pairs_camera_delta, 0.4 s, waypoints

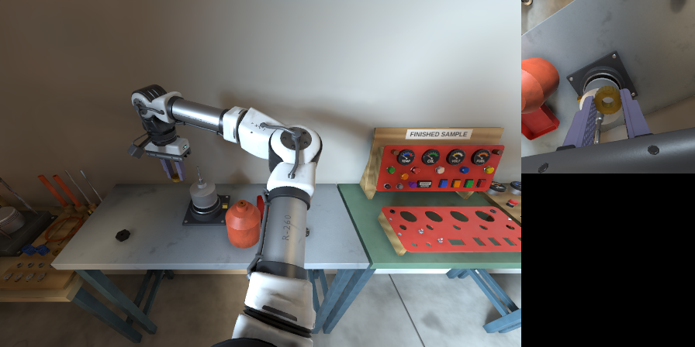R -256 4 626, 1 78 63, -97 -15 20, 30. Base. Camera 1473, 0 -78 -63

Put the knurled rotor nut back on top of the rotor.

position x=+43 y=-48 z=+28 rotation rx=-0.3 ry=-28.4 rz=-23.0 grip=-11 | base forward=+0 left=+0 turn_left=+0.0
